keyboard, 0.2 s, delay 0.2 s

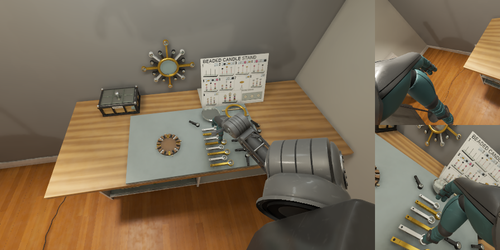R 146 680 453, -1 100 0, -15 0 99, 85, tips 15 -4 124, 23 94 126, 6 98 125, -10 40 66. L -404 372 -37, 0 100 0, 93 0 -38, 96, tips 15 12 123, 21 -106 124, 4 -106 125, -13 -107 122. Base. Head -68 54. Camera 815, 0 81 59, 100 0 0

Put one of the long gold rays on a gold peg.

R> x36 thumb 0 8 0 index 0 -7 0 middle 0 -7 0
